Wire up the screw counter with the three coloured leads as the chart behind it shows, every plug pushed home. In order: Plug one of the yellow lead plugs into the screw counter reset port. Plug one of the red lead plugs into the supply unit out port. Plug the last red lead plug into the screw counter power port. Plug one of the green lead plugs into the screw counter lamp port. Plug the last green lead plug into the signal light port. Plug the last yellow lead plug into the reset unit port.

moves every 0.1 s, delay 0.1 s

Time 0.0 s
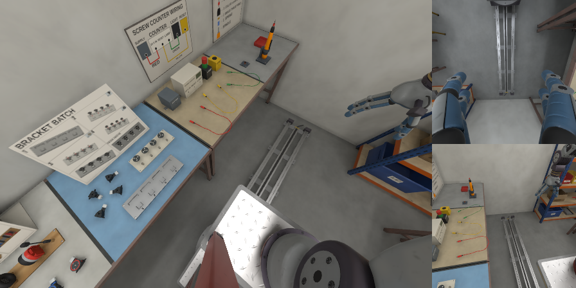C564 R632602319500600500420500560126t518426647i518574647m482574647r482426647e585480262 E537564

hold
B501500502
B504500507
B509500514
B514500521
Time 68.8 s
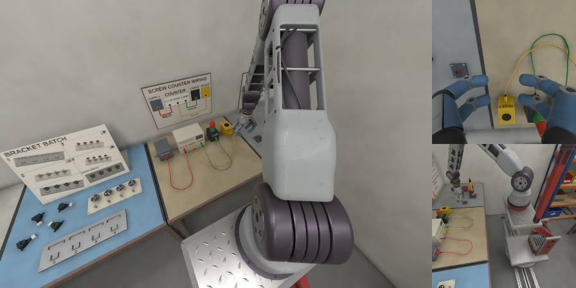C549 R542655406500600500410500456046t518469631i518531630m482531630r482469630e539514354 E473549

hold
hold
hold
hold
hold
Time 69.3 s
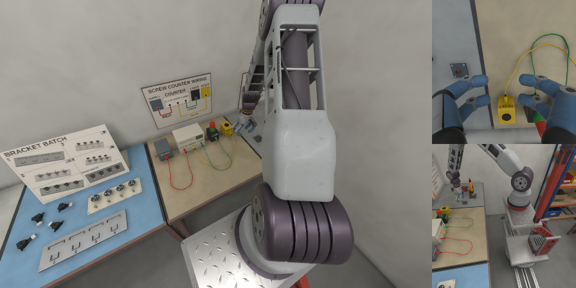C549 R542655406500600500410500456046t518469631i518531630m482531630r482469630e539514354 E473549

done
